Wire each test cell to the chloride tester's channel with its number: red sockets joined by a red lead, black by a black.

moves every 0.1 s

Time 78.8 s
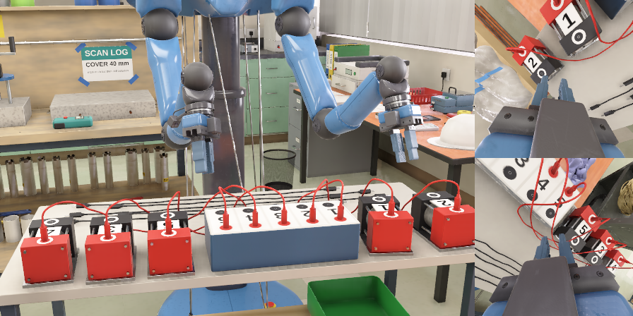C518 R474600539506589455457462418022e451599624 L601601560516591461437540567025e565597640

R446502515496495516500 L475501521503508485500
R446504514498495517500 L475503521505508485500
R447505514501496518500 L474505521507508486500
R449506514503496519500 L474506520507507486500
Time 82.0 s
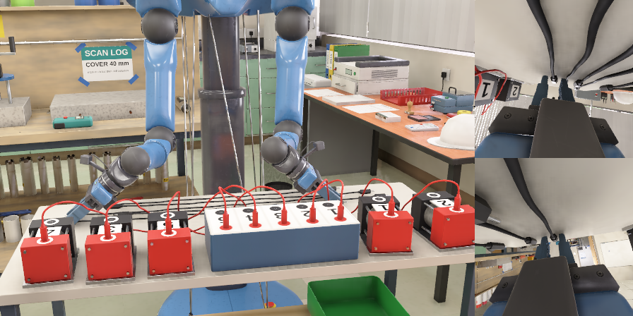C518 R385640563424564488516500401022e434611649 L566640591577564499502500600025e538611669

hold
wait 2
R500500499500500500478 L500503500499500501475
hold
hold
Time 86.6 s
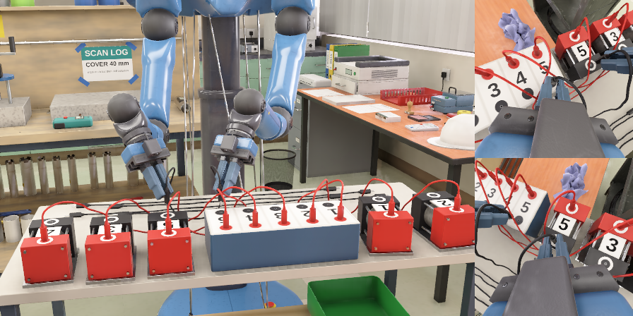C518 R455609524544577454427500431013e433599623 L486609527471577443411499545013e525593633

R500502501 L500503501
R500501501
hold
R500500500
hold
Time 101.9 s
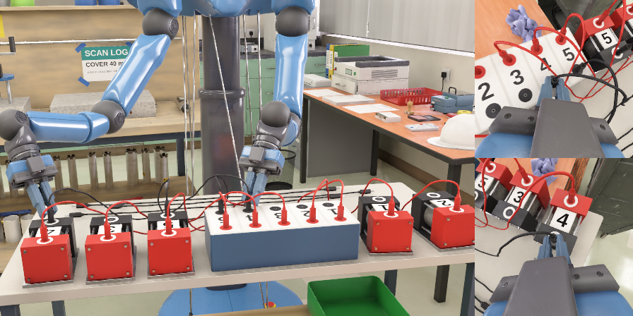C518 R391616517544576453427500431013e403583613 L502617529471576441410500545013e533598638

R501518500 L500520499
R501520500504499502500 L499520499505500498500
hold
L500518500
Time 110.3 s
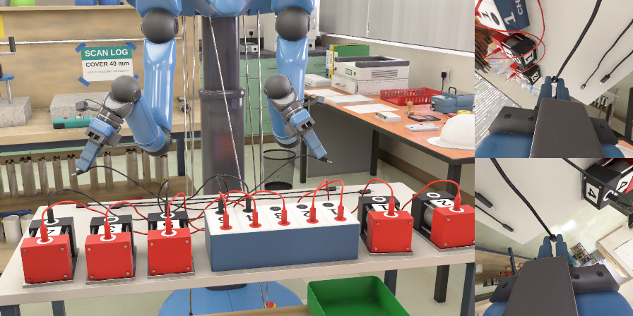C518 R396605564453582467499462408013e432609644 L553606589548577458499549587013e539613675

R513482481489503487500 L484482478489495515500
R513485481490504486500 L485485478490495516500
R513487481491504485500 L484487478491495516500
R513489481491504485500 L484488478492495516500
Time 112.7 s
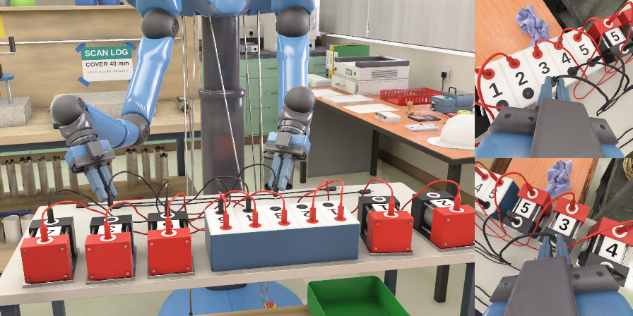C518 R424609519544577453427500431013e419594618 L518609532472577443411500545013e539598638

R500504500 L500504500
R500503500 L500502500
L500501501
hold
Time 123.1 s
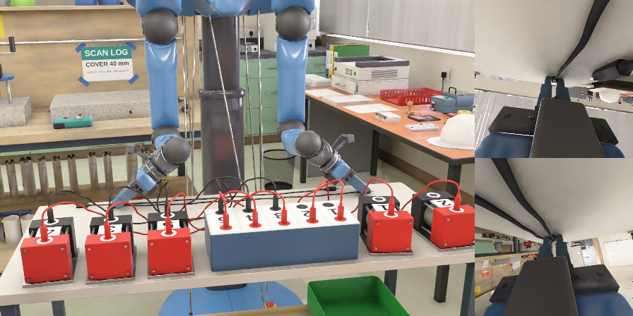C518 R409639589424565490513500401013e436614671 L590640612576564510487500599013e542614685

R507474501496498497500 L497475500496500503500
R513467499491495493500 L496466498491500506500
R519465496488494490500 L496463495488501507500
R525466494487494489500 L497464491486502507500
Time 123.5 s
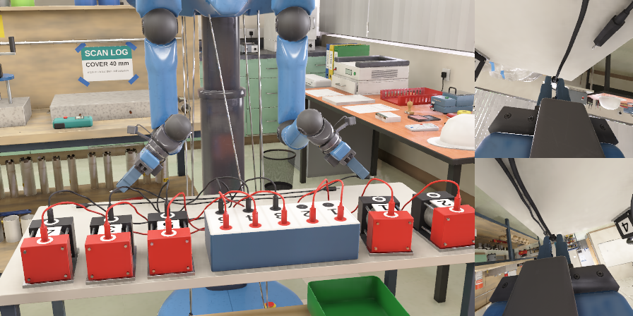C518 R415626588432570477519486403013e435614673 L589626611570571501488511599013e542614685

R530468491487494489500 L497467487486502506500
R533471489487495489500 L497470485486501506500
R536475488488496488500 L497473483486500507500
R537478488489497487500 L498476482486499507500
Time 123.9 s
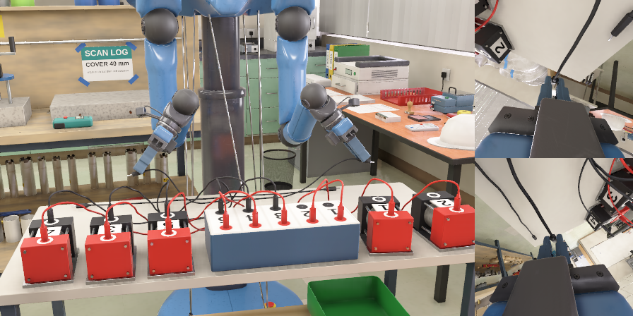C518 R429613583447573458522464409013e436614670 L587613605562577484487531594013e543613680

R537480488489498485500 L498478482486498507500
R538482488490500484500 L498480481486498508500
R537484488492501484500 L498483481487497509500
R536486488494501484500 L498486481488497510500
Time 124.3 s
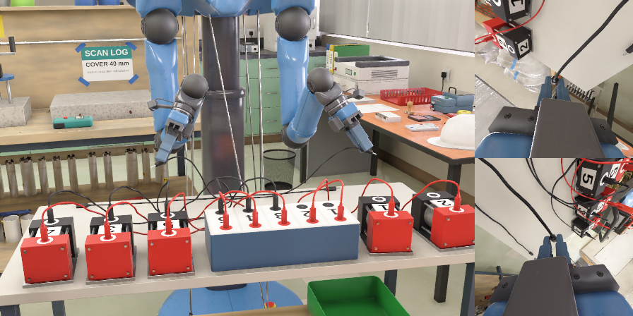C518 R446605578464576446511446417013e440613663 L586604597553579470479547586013e545612672

R536489489495502483500 L499487481489497511500
R537490489495502482500 L499488481489496511500
R537490488496502482500 L498490481489495512500
R537490488498503482500 L498491481490496512500
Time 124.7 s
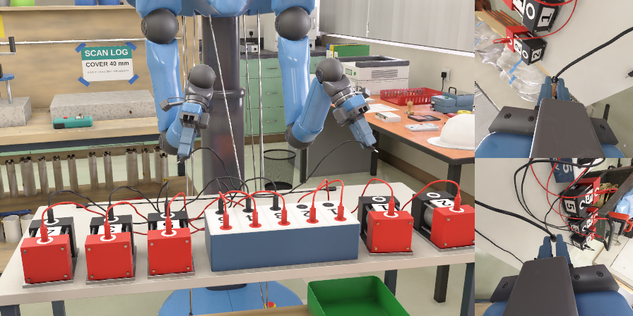C518 R462600572483579441493439421013e445612655 L585599588541581459465556575013e548610664

R538491488499503482500 L498492480491496512500
R539492488500503482500 L498493480491496513500
R540493487501503482500 L499494480492496513500
R542493486502504483500 L499495480493496513500
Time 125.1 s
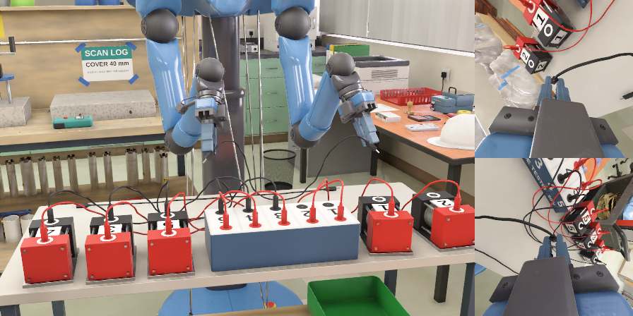C518 R480596566502581441473444422013e451609647 L584596579528582451449556565013e552608658

R545494486503504483500 L498496479493496514500
R548496486505504483500 L498497479494496515500
R549497484507504485500 L498499479496496515500
R549498483509504487500 L499500479497496515500
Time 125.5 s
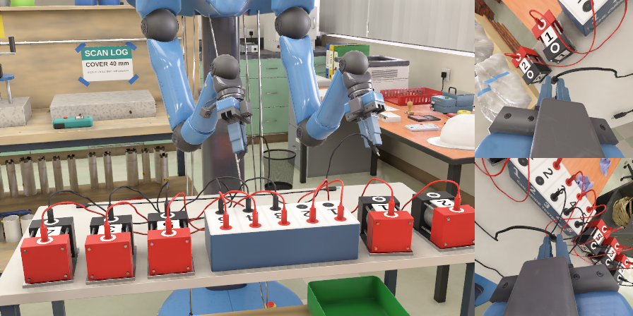C518 R501595559518582446455458421013e459603637 L583595570513583445433548557013e556605652

R550500484511505490500 L499501478498496515500
R549502484512506492500 L498503478500497515500
R548505483512506493500 L499506479502497516500
R547507482510506494500 L499507480502497516500
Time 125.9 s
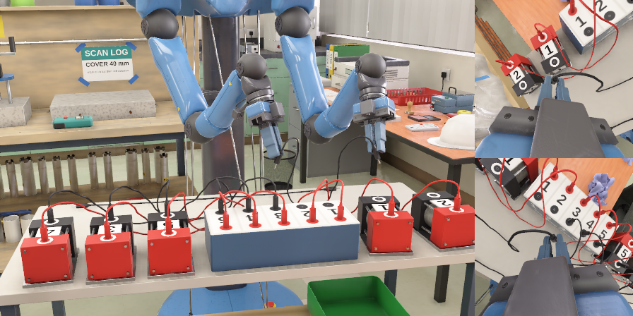C518 R522596552525588459444479420013e470593626 L583596560496584446421530553013e561601645

R546510481507506492500 L498509481502497515500
R544513480502507489500 L498511481502497515500
R537514481499507487500 L498513482501497514500
R528514484496507486500 L499514485498496513500
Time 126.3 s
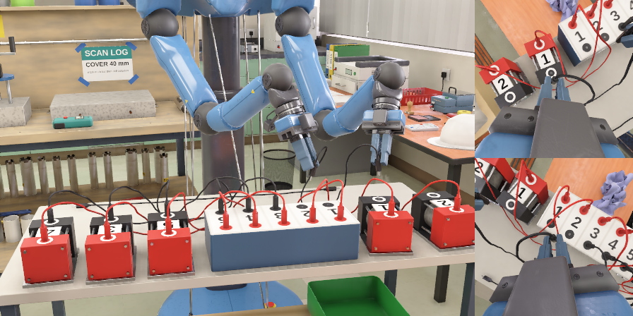C518 R542601543535586461434493426013e476586621 L582602551479583448414509550013e565597641

R519514487495506488500 L500513488496496510500
R512514491496504490500 L500512491496496508500
R507513494497503493500 L499511493497497505500
R503511495 L500510496498499502500
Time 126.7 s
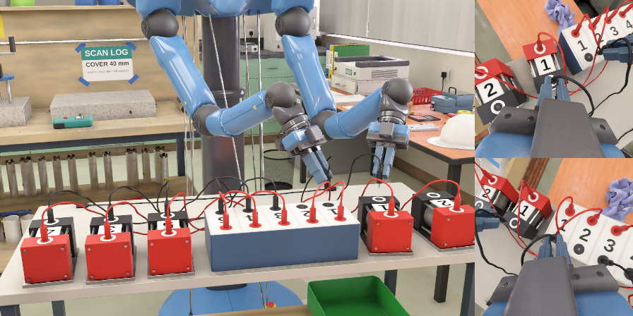C518 R548607538544577454428500431013e475589623 L582607546472577443411500545013e566598643

R501509497 L500507498
R500506498 L500505499
R500504500500500500500 L500503500
L500502501
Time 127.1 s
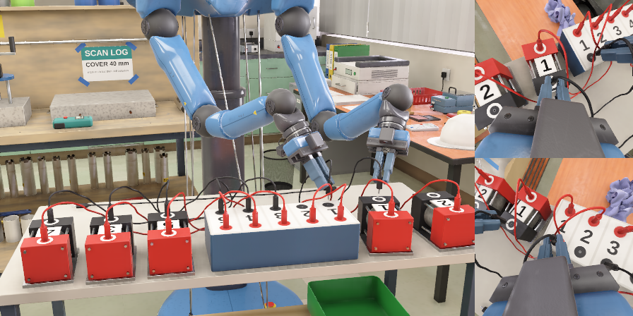C518 R548610537544577453427500431013e475589624 L582610546471577443411500545013e565599644

R500501501
L500500500
hold
hold
hold
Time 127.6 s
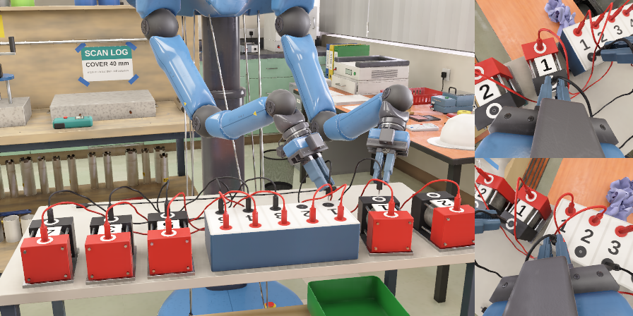C518 R549610537544577453427500431013e475589624 L582610546471577443411500545013e565599644

R495500500500500499500 L500502499
R492502500 L500506498
R494505500 L500507499
R499505500 L500506500
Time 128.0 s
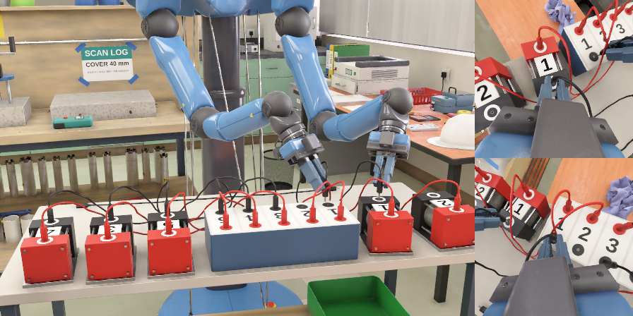C518 R546611537545576454428501431013e473590624 L582613545471577443411500545013e565599644

R504504499 L500506500
R507501498 L500506500
R505501499 L500504501
R502503500
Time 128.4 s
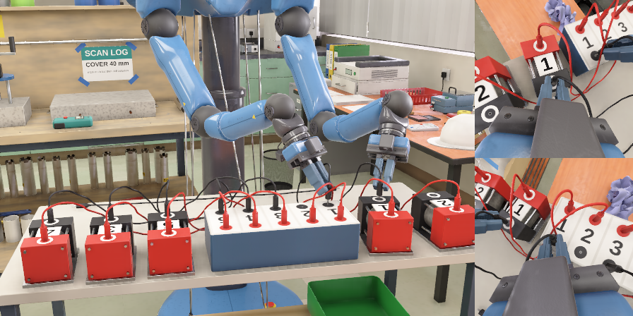C518 R548613537545576453427500431013e474589624 L582614545471576442411500545013e565599645

R500506500 L500504500
R500507500
R500505500 L500503500
R500503500501500500500
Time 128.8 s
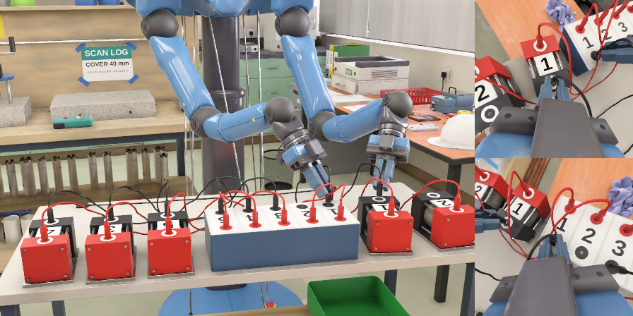C518 R548614537545576453427500431013e474590624 L582614545471576442411500545013e565599645

hold
hold
R500508500501500501500 L500509500
R500514500 L500515500502500499500
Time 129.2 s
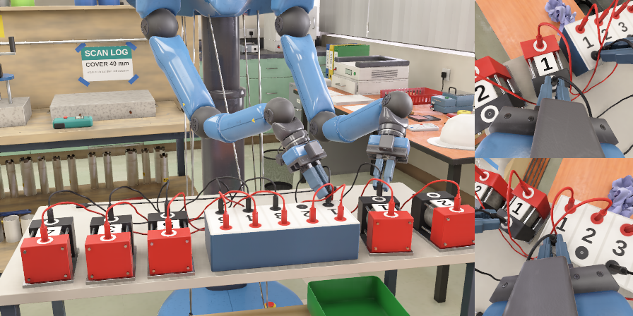C518 R548615536545576453427501431013e474590624 L582615545471576442411501545013e565599645

R500516500502500502500 L500518500
R501519499 L500521499504500499500
R501519499504500503500 L500522499
R501521499 L500520498505500500500
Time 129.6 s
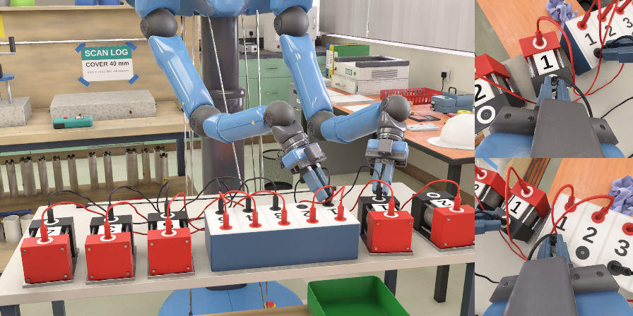C518 R548617536545576453427501431013e474590624 L582617545473576441411502545013e564600645

R501521499 L500519498
R501519499 L500517498
R500513500503499502500 L500511499504500500500
R500507500 L500505499503500501500
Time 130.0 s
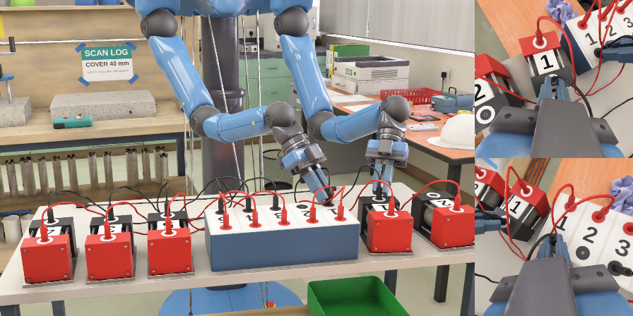C518 R548617536545575453427501431013e474590624 L582617545473576442410502544013e564600645

R500503500502500502500 L500502499502500501500
R500501500501500501500 L500499500
R500500500
hold
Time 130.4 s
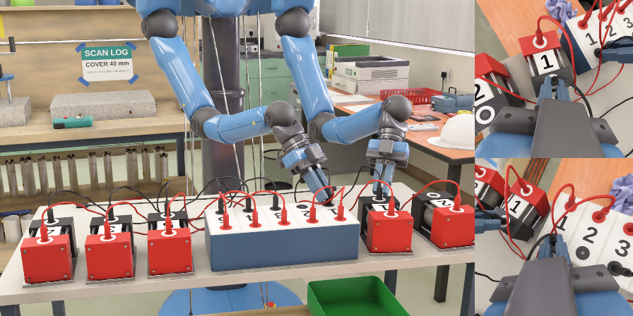C518 R548617536545576454428501431013e474590625 L582617545472577443410500544013e564600645

hold
R500500500500500500510 L500499500499500500515
R500500500500500500509
L500499500500500500500
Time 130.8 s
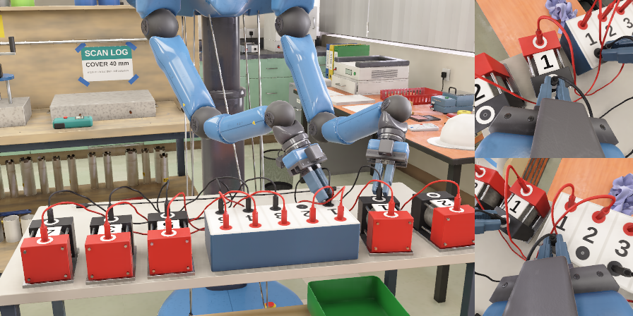C518 R548617536545577454428501431015e474590625 L582617545472577442410501544021e564600645

hold
L500500500
hold
R496495504 L500495504
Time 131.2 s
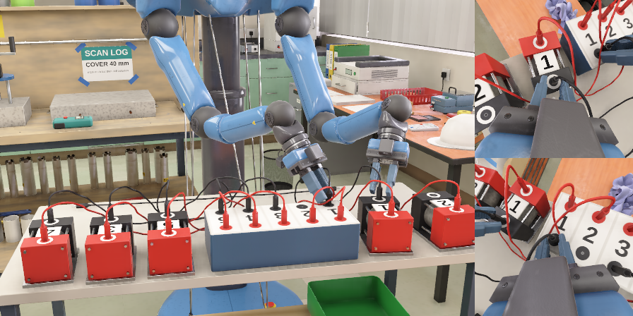C518 R548617537545577454428501431022e474590624 L582617545472577443410500544028e564600645

R489487509 L502487511500501499500
R480482514502498504500 L502482517502503496500
R470480518504494511500 L501481521504505491500
R460482520504493515500 L499483523504507487500
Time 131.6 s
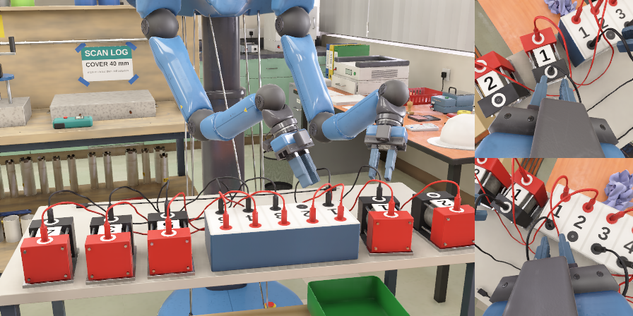C518 R538609543539582459432496427022e471592626 L583609553477581447413508549028e564600646

R454485521503493515500 L498486524503507486500
R451487521501493513500 L497487525502507485500
R449488519498493510500 L495488525500506484500
R448491518495494508500 L495490525498505484500
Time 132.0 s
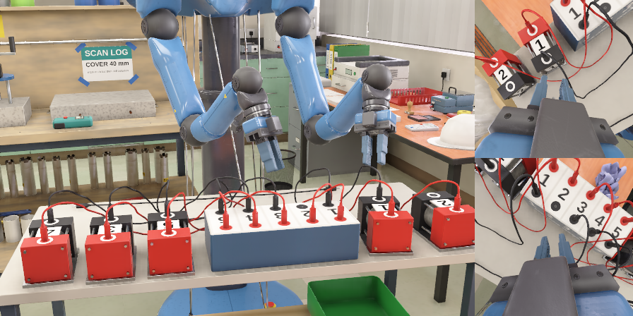C518 R516603552528588461441484421022e465597629 L582604564491585449423527557028e561603649

R448493517492495508500 L494492525497505484500
R448494516490495508500 L493493524498505484500
R447495516490495509500 L493495524500506484500
R447497515491496511500 L493497524501506485500
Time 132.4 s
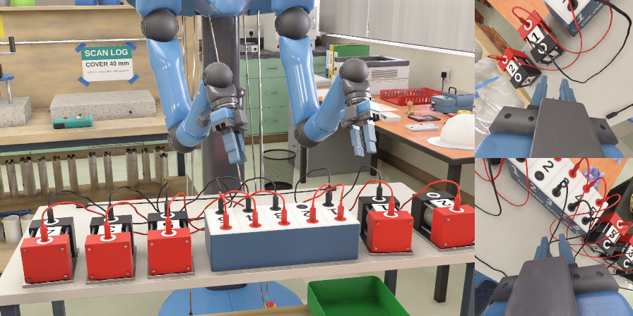C518 R493601560521585451451466420022e455605639 L579601575508584447437546563028e554608658

R446499515492496513500 L493498524502506485500
R446500515493496515500 L492499524503506485500
R446501514495496517500 L492501523504507485500
R448502514497496518500 L492502523506507486500
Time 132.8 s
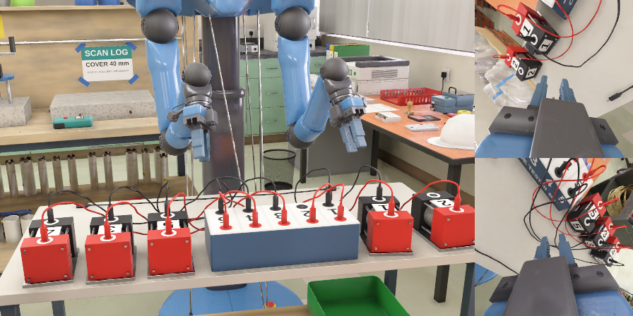C518 R470601567505583444466449421022e446610649 L576601586522583449455555570028e549611666

R450503513498496519500 L492503522507506486500
R452504513500497520500 L492504521507506486500
R454504513501497520500 L492505521507507487500
R456504512502497519500 L492505521508507487500
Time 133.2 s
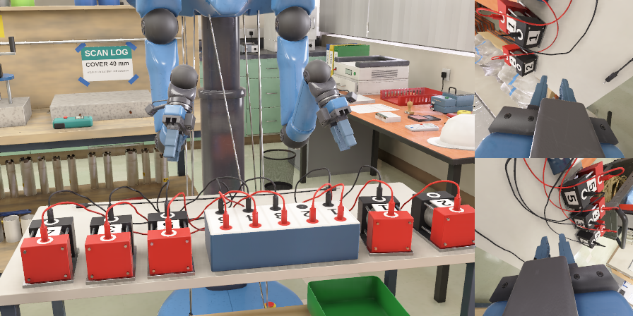C518 R450602573485582444486442419022e441612657 L572602595535582455475555580028e544613674

R456506512504497518500 L492506520508507487500
R457507512506498518500 L492508520509507487500
R457508512506498518500 L492510520509507488500
R457509513507498518500 L491511519509507488500
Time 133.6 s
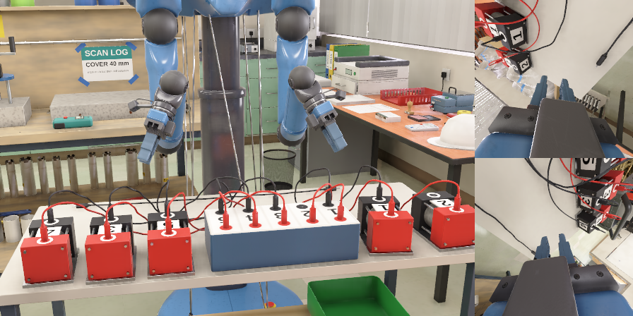C518 R431606579465580451504449414022e438613664 L569606604546579461494547588028e542614685

R456510513509499517500 L492513519510507488500
R456512513511500516500 L492515519511506489500
R456515514512501515500 L492517518511505489500
R456518514513503513500 L492520517511505488500
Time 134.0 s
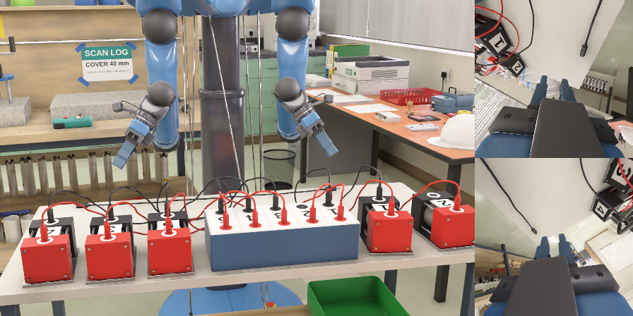C518 R411612585447577464514467407022e436614670 L565613612557576468510532594028e543614695

R457521514514504511500 L493524517511505489500
R460525513515504511500 L494527515511503489500
R463529511515504512500 L495529512512501489500
R470531509512502512500 L497528509512500490500
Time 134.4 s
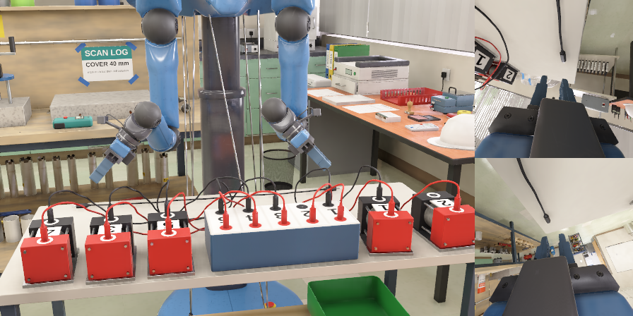C518 R394623591433572485512491401022e435614672 L563625619569569479518512598028e546613702

R479531505509500511500 L499525506510498492500
R488526502505499509500 L499520504507498494500
R495519500503498507500 L500516502505499496500
R499511500501498504500 L501511501503499498500
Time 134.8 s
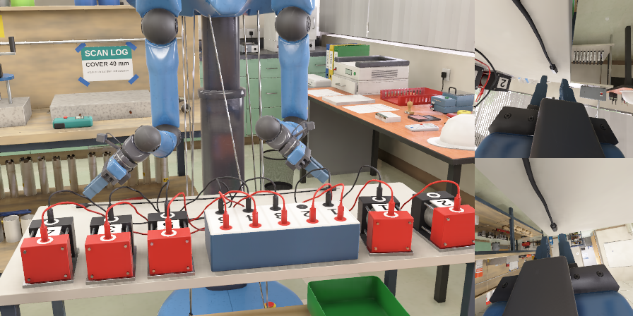C518 R389634592424565489515500401022e436614676 L563634620576564487516500599028e547613701

R500505500
R500501500
hold
hold
hold
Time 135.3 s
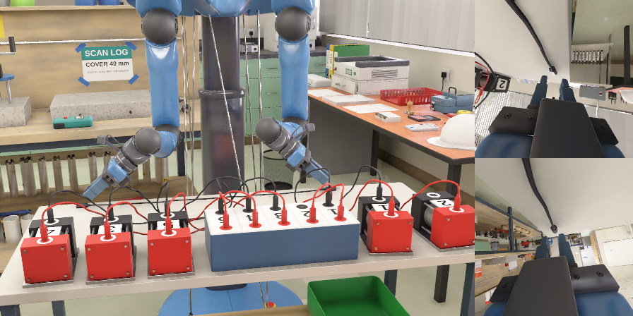C518 R389634592424564488515500401022e436614677 L563634620576564488516500599028e547613700

R495504498 L504504497
R490509496 L508508494
R490511496 L508511495
R494511498 L505512498
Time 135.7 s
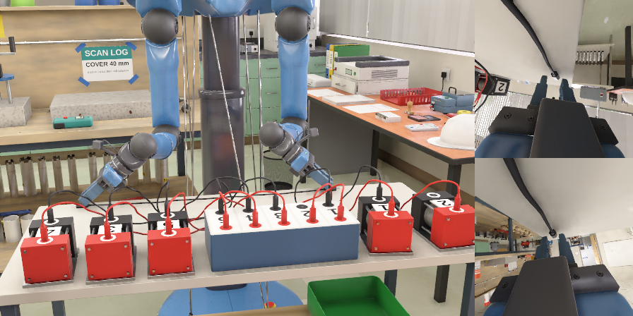C518 R385638591424564488515500401022e436614676 L566638618576564488516500599028e546613700

R497508500 L503509500
R499505500 L501505500
hold
R501500500
L500501500
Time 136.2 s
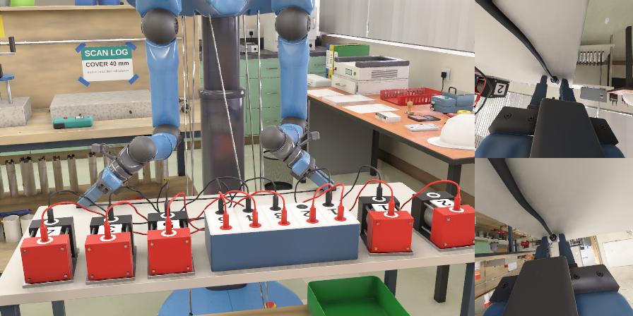C518 R385640591424564488515500401022e436614676 L566640618576564488516500599028e546613701

hold
R500500500500500500478
hold
hold
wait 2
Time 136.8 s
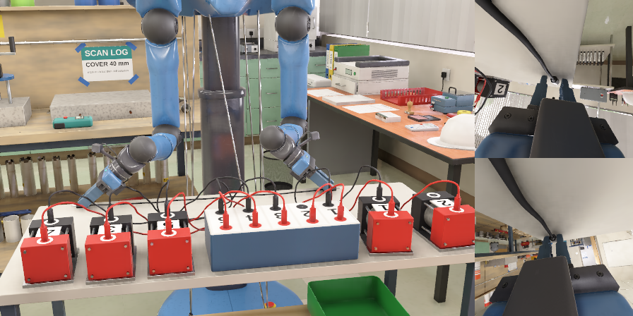C518 R385640591424564488515500401013e436614676 L566640618576564488516500599028e546613701

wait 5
R500501499
hold
hold
L500501500500500501473
hold
hold
